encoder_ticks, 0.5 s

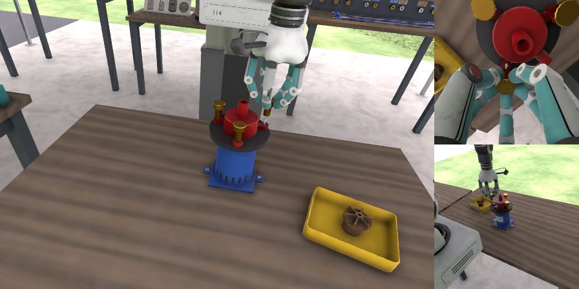R joints -16 25 114 0 41 -150, 522 137 216, 0 0 -100, -97 23 0, 20, tips 0 -19 147, 17 -5 146, 10 14 147, -11 15 147, -18 -6 146. Torso joints 776. Base. Camera 1047 107 475, -79 -11 -60, -19 98 7
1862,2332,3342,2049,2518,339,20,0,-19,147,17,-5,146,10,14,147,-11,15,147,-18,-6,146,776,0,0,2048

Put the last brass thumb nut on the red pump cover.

1862,2337,3343,2049,2514,339,5,0,-1,137,-3,1,133,-4,-4,134,2,-7,132,4,2,132,776,0,0,2048
